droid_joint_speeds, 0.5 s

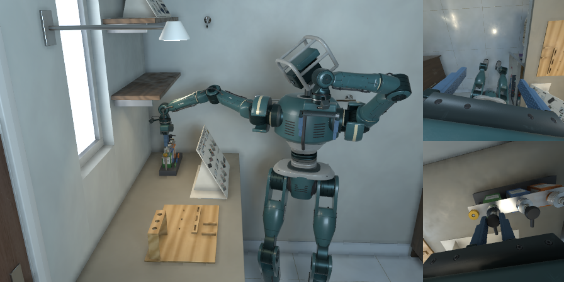R joints 68 122 -105 53 -59 71 -3, -38 -783 977, 0 0 -100, -96 -30 0, 24. L joints 134 22 -103 88 -50 97 -116, 411 68 1261, 0 0 -100, 0 -100 0, 110. Torso joints 445. Base. Camera 1712 110 1683, -89 -31 -34, -33 94 -1

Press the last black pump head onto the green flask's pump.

[0.09, -0.06, -0.13, -0.08, 0.02, -0.04, -0.04, 1.00, 0.00, -0.02, 0.00, -0.02, 0.00, 0.00, 0.01, 0.00, -0.001, 0.000, 0.000, 0.000]
